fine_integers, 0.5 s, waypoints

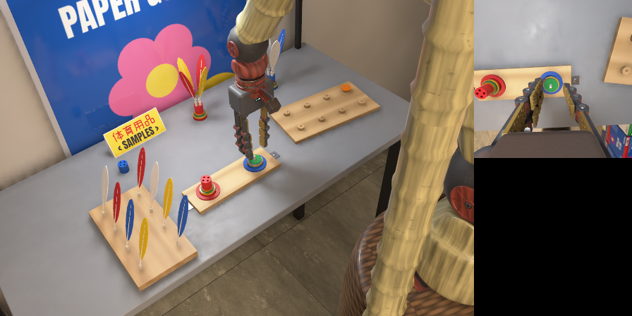R 543 162 74, 0 0 -100, 28 -96 0, 40. Base. Camera -275 441 873, 69 -20 -70, -34 -94 -7
54340,16163,7353,31074,4458,56,3951,0,0,0

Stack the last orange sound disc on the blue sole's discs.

59223,6620,9523,31187,3580,62,3950,2,8,3
